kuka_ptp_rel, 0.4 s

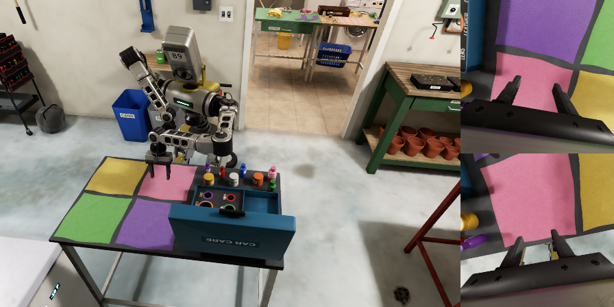R joints 144 -7 -126 128 -70 32 -90, 277 19 105, 19 8 -98, 36 -93 0, 55. L joints 95 27 -96 109 -99 88 104, 424 74 105, 19 8 -98, 37 -93 0, 64. Torso joints 377. Base. Camera 1102 760 1040, -68 -33 -65, -47 88 4

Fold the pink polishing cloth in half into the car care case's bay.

R: PTP_REL {A1 -12.77, A2 -4.74, A3 -3.71, A4 -2.40, A5 -21.55, A6 1.87, A7 17.32}
L: PTP_REL {A1 -5.85, A2 -0.02, A3 -4.89, A4 -0.67, A5 -7.40, A6 -5.20, A7 1.52}
L: GRIP(55.0)
